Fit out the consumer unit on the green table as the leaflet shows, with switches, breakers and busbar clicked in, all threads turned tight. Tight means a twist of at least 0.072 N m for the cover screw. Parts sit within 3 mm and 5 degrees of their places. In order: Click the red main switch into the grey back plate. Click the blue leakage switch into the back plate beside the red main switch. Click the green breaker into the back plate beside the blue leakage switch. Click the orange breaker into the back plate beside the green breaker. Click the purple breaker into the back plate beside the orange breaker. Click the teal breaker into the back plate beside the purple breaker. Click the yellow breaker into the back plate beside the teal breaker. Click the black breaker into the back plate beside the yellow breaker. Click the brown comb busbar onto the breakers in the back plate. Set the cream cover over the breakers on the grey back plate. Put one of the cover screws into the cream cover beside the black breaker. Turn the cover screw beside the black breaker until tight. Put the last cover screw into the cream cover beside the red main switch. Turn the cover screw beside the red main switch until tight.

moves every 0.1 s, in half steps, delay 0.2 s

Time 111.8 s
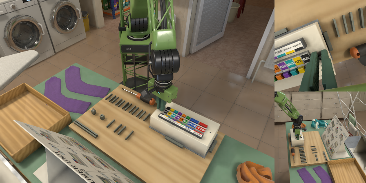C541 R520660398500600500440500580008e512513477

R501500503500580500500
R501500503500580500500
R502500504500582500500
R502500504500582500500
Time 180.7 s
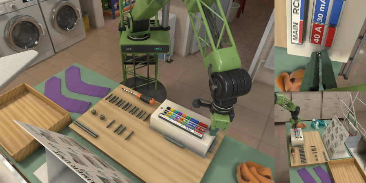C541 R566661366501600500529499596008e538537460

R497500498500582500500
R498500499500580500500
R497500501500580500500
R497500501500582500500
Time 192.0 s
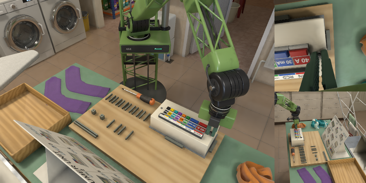C541 R564660365500600500581500441014e537536460

R498500499500494500500
R500500500500464500500
R503500499500434500500
R503500499500422500500
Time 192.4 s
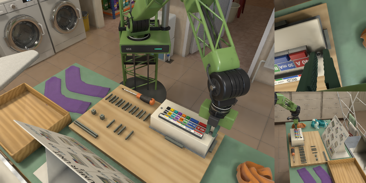C541 R564660365500600500582500443014e537537460

R503500499500418500500
R504500500500418500500
R504500500500420500500
R504500500500420500500
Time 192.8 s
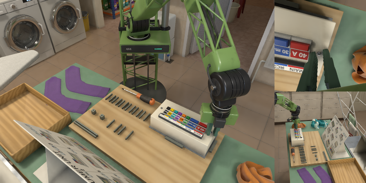C541 R565660365500600500600500500014e538537460

R502500501500418500500
R503500502500418500500
R503500502500420500500
R502500504500420500500
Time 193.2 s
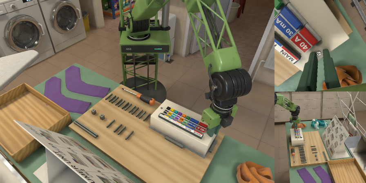C541 R565660365500600500585500552014e538537460

R501500503500418500500
R501500503500418500500
R501502503500420500500
R500500504500420500500
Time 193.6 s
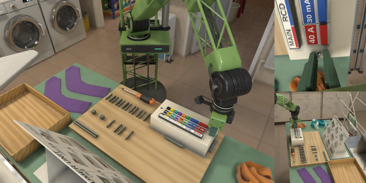C541 R566660366500600500531500595014e538536460

R500500504500418500500
R501500503500418500500
R499500502500420500500
R498500503500420500500
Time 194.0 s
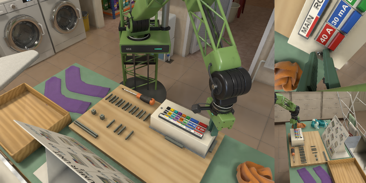C541 R566660366500600500477500597014e538536461

R498500503500424500500
R499500502500454500500
R500500500500484500500
hold
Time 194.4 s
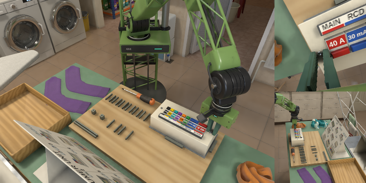C541 R565660367500600500423500563014e538535461

hold
R499502502500502500486
R497502501500506500500
R500502500500536500500
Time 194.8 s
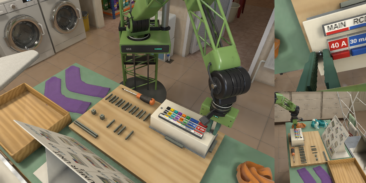C541 R565660367500600500421500561014e538535461

R502502497500566500500
R502500497500578500500
R502500497500582500500
R500500496500582500500
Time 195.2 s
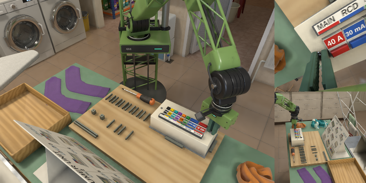C541 R565660367500600500446500584008e538536461

R499500497500580500500
R499500497500580500500
R499500497500582500500
R499500497500582500500
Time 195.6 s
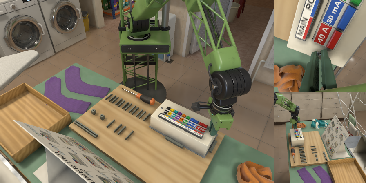C541 R566660366500600500506500600008e538536461

R498500496500580500500
R497500498500580500500
R497500498500582500500
R498500499500582500500
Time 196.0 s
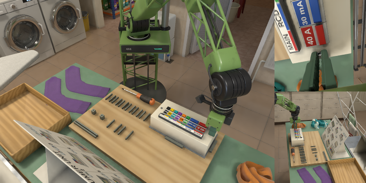C541 R565661365500600500569500572008e538537460

R497500501500580500500
R497500501500580500500
R497500501501582498500
R497500501501582498500
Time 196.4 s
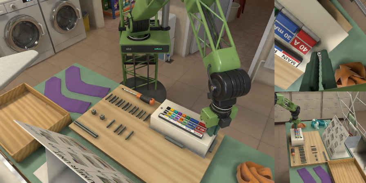C541 R565661365500600500598500518008e537537460

R497500501500582500500
R499498502500582500500
R499498502500574500510
R500498500500546500506
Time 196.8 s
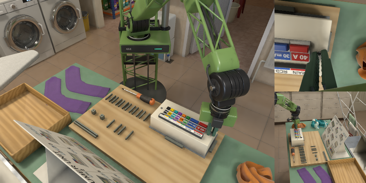C541 R564661365500600500590500456008e537537460

hold
hold
R500500500500494500500
R503500499500466500500
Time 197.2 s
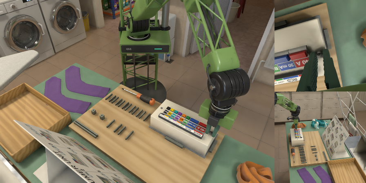C541 R564660365500600500579500439014e537536460

R503500499500434500500
R503500499500420500500
R503500499500418500500
R504500500500420500500
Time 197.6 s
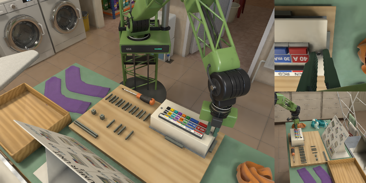C541 R564660365500600500595500469014e537537460

R504500500500420500500
R503500499500418500500
R502500501500418500500
R503500502500420500500
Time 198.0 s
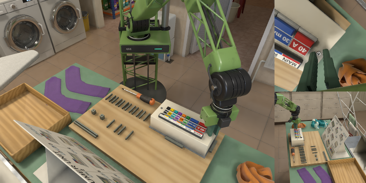C541 R565660365500600500595500530014e538537460

R503500502500420500500
R502502504500418500500
R502500504500418500500
R502500504500420500500
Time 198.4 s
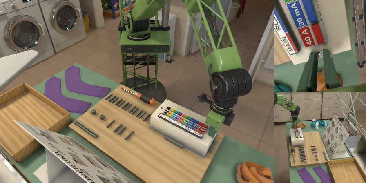C541 R566660365500600500552500585014e538537460

R501500503500420500500
R500500504500418500500
R498500503500418500500
R499500502500420500500
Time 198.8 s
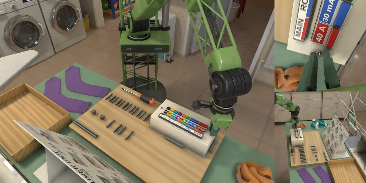C541 R566660366500600500492500600014e538536461

R499500502500420500500
R498500503500418500500
R498500503500424500500
R499500502500454500500
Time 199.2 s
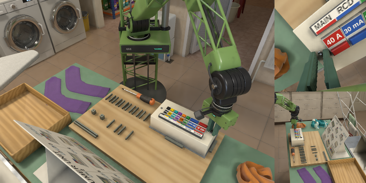C541 R565660367500600500435500576014e538536461

hold
hold
hold
R500502500
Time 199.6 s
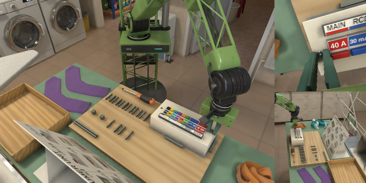C541 R565660367500600500421500562014e538535461

R500502500500500500486
R499502502
hold
hold
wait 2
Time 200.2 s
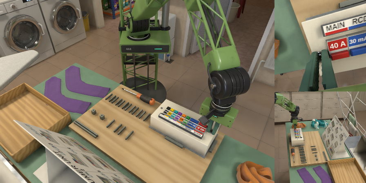C541 R565660367500600500421500561008e538535461

R500500500500506500500
R501500498500534500500
R502500497500566500500
R502500497500578500500
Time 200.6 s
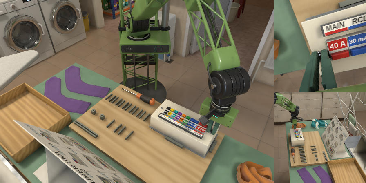C541 R565661367500600500422500563008e538535461

R502500497500580500500
R502500497500582500500
R500500496500582500500
R499500497500580500500
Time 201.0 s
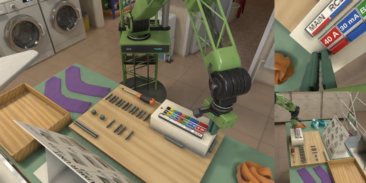C541 R566661367500600500467500594008e538536461

R499500497500580500500
R499500497500582500500
R498500496500582500500
R497500498500582500500
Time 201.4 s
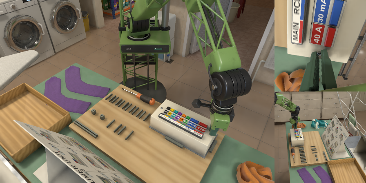C541 R566661366500600500536500593008e538537460

R497500498500582500500
R498500499500582500500
R498500499500582500500
R497500498500582500500
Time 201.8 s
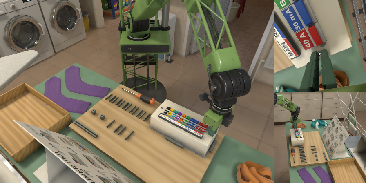C541 R565661365500600500584500554008e537537460

R497500498500582500500
R497500501500582500500
R496500502500582500500
R497500501500582500500
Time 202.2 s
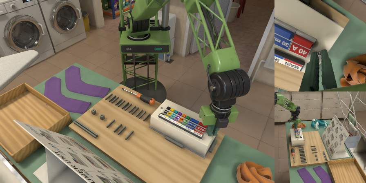C541 R564661365500600500600500494008e537537460

R497500501500576500500
R499500502500546500500
R500500500500516500500
hold
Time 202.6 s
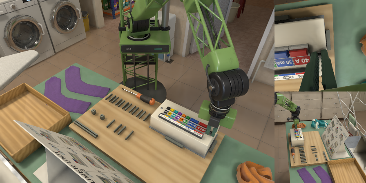C541 R564661365500600500581500441008e537536460

hold
hold
R503500499500500500510
R503500499500500500505
hold
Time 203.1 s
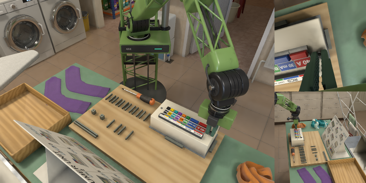C541 R564661365500600500579500439008e537536460

hold
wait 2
R498476499
R499450502498500499500
R495426516490500497500
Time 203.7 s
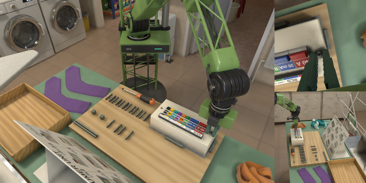C541 R564660365500600500579500439013e537536460

R492416528483500497500
R489416542475500494500
R488428547472500492540
R490444540476500493540
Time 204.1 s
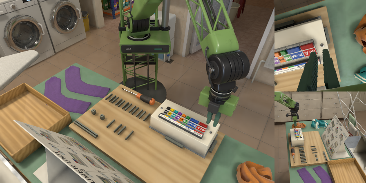C541 R563643369502600490579492439013e533519474

R493462526484500495540
R497484512492500498540
R498494503498500499540
R500500500502500501540
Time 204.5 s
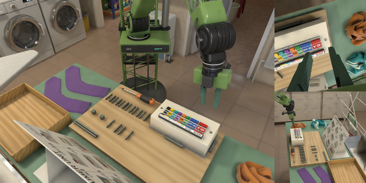C541 R561633377507597475578479441050e530508486

R500500500500500500533
R500500500500500500500
hold
hold
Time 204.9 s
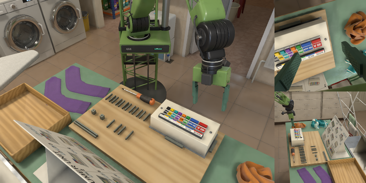C541 R561633377507596475578479441104e530508486

hold
hold
hold
hold
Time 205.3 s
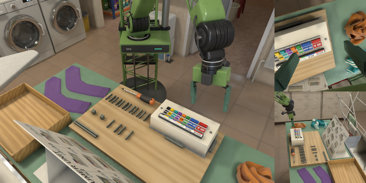C541 R561633377507597475578479441104e530508486

hold
hold
hold
hold
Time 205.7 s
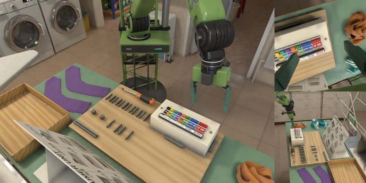C541 R561633377507597475578479441104e530508486

hold
hold
hold
hold
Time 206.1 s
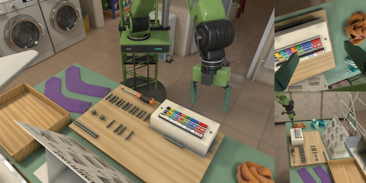C541 R561633377507597475578479441104e530508486

done
